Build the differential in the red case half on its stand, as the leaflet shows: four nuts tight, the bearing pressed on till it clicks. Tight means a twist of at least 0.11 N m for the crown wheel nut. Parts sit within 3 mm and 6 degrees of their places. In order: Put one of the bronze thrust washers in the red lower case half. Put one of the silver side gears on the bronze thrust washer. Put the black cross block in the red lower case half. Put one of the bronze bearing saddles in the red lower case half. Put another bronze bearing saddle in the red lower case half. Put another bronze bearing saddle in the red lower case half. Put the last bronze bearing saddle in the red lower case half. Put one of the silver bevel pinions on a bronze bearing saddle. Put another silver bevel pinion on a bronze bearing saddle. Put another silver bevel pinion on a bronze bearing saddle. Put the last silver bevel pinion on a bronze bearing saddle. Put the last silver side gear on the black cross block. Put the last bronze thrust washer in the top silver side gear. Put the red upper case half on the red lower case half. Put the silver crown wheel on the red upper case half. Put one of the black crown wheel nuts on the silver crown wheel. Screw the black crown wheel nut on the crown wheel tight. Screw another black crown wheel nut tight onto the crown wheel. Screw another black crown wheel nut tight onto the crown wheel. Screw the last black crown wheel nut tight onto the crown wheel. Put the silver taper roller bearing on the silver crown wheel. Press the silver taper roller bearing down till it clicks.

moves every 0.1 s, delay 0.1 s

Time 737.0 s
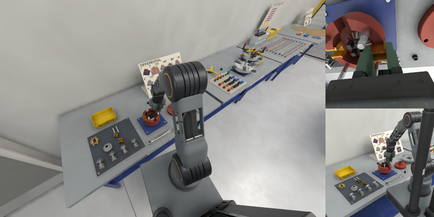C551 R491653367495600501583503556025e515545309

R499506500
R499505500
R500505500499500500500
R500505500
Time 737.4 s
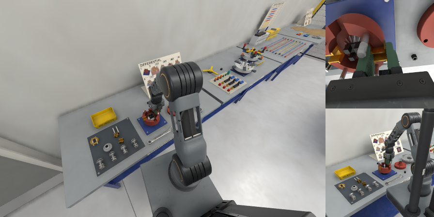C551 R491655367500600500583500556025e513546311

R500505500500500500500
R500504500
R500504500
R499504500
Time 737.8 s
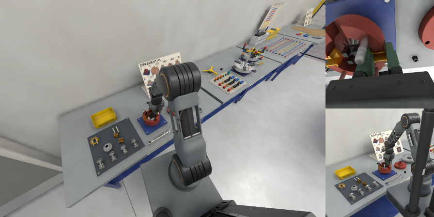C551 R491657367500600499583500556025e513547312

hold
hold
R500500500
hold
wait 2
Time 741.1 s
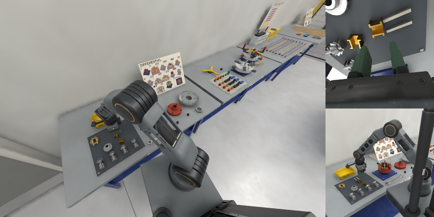C551 R427660333500600500460500592037e483555300

R498502499
hold
hold
R497502499
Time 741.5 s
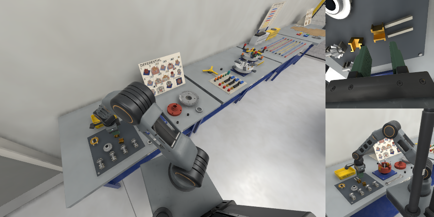C551 R425661332501600500458500591037e481557300

R493505497
R492512497
R494519497
R497522498
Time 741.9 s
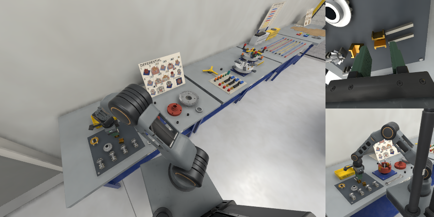C551 R423664331500600500458500591037e479559300

R499520500
R500514500
R500507500
R500503500
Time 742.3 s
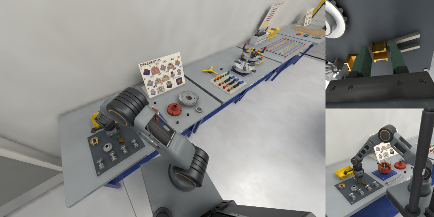C551 R422673331501600500458500591037e475563302

hold
hold
hold
R501500500500500500463
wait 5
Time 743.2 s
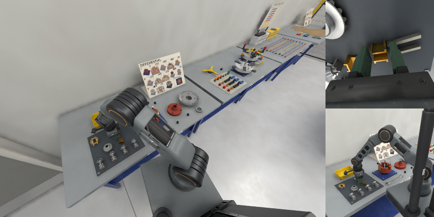C551 R422673331500600500458500591037e475564302

hold
hold
hold
hold
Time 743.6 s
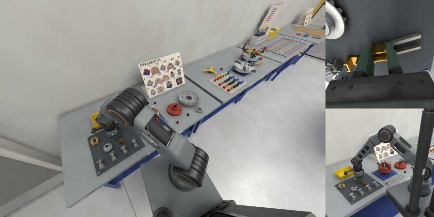C551 R422673331500600500458500591025e475564302

R500499500
R500496500
R500489500
R500480500
R501470504
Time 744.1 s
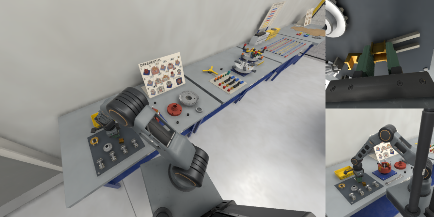C551 R422672331500600500458500591025e475563301

R503461510
R507459521499499501500
R512464533498498500500
R516473544498498500500
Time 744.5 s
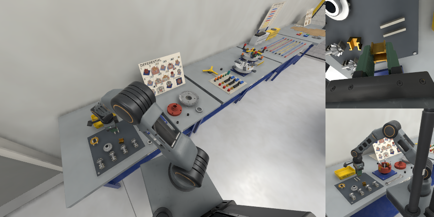C551 R424655336500600500457500590025e482556301

R519483550498498500500
R523492551498498500500
R526498551498498500500
R530500548497497501500
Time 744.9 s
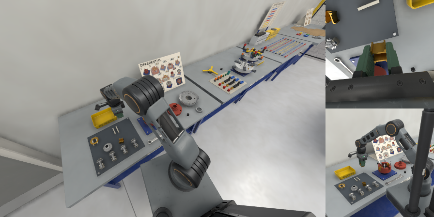C551 R432647357499600495454504589025e487557309

R534500544497497501500
R541500537497497500500
R548500527496496500500
R551499511495495500500
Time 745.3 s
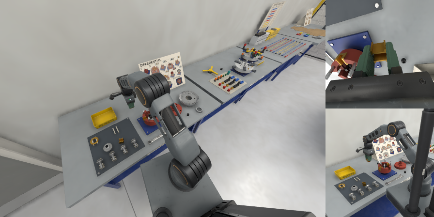C551 R447647376499599490450508586025e493561320

R550499493495496500500
R541500483496497500500
R529502481497497500500
R517504486
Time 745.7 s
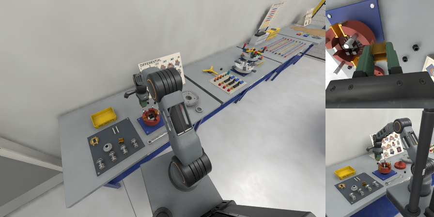C551 R468647376498599483445513582025e503555320

R508506492
R503505497
hold
hold
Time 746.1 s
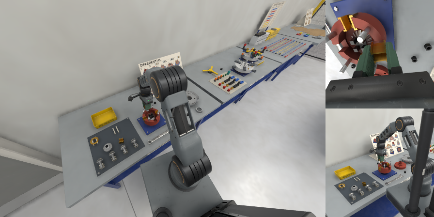C551 R473649372499598482444514581025e505553318

hold
R500500500
R501501500
R501502500
R501503500
